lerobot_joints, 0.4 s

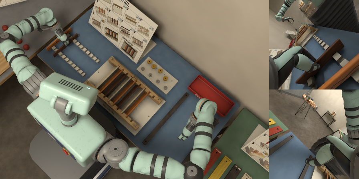R joints 91 89 -86 100 -120 149 -31, 362 -400 1048, 0 0 -100, -100 0 0, 35, tips 13 15 104, 18 63 105, 3 63 106. L joints 10 84 -24 82 156 -91 -79, 347 468 861, 0 -8 -100, -1 100 -8, 0, tips 13 -31 105, 13 -48 106, 6 -37 55. Torso joints 260. Base. Camera 6 -306 2305, 27 18 -95, 67 -74 5
{"right_j1.pos": 90.9, "right_j2.pos": 89.0, "right_j3.pos": -86.4, "right_j4.pos": 99.6, "right_j5.pos": -119.6, "right_j6.pos": 149.0, "right_j7.pos": -30.6, "right_grip.pos": 43, "right_thumb_x.pos": 12.7, "right_thumb_y.pos": 15.5, "right_thumb_z.pos": 104.4, "right_index_x.pos": 17.5, "right_index_y.pos": 62.7, "right_index_z.pos": 104.8, "right_middle_x.pos": 3.1, "right_middle_y.pos": 63.4, "right_middle_z.pos": 105.8, "left_j1.pos": 10.4, "left_j2.pos": 83.8, "left_j3.pos": -23.9, "left_j4.pos": 81.9, "left_j5.pos": 156.4, "left_j6.pos": -90.8, "left_j7.pos": -79.1, "left_grip.pos": 0, "left_thumb_x.pos": 12.7, "left_thumb_y.pos": -31.4, "left_thumb_z.pos": 104.6, "left_index_x.pos": 13.4, "left_index_y.pos": -47.6, "left_index_z.pos": 105.7, "left_middle_x.pos": 5.5, "left_middle_y.pos": -36.8, "left_middle_z.pos": 55.4, "t1.pos": 259.8, "forward.pos": 0.0, "left.pos": 0.0, "turn_left.pos": 0.0}

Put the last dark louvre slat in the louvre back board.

{"right_j1.pos": 91.0, "right_j2.pos": 89.0, "right_j3.pos": -86.5, "right_j4.pos": 99.7, "right_j5.pos": -119.6, "right_j6.pos": 149.1, "right_j7.pos": -30.7, "right_grip.pos": 44, "right_thumb_x.pos": 12.4, "right_thumb_y.pos": 15.1, "right_thumb_z.pos": 104.5, "right_index_x.pos": 17.5, "right_index_y.pos": 62.8, "right_index_z.pos": 104.8, "right_middle_x.pos": 3.1, "right_middle_y.pos": 63.5, "right_middle_z.pos": 105.7, "left_j1.pos": 6.6, "left_j2.pos": 89.1, "left_j3.pos": -16.7, "left_j4.pos": 86.0, "left_j5.pos": 161.1, "left_j6.pos": -93.9, "left_j7.pos": -74.3, "left_grip.pos": 0, "left_thumb_x.pos": 13.5, "left_thumb_y.pos": -38.4, "left_thumb_z.pos": 102.4, "left_index_x.pos": 14.3, "left_index_y.pos": -40.8, "left_index_z.pos": 103.4, "left_middle_x.pos": 5.5, "left_middle_y.pos": -36.8, "left_middle_z.pos": 55.2, "t1.pos": 259.5, "forward.pos": 0.0, "left.pos": 0.0, "turn_left.pos": 0.0}
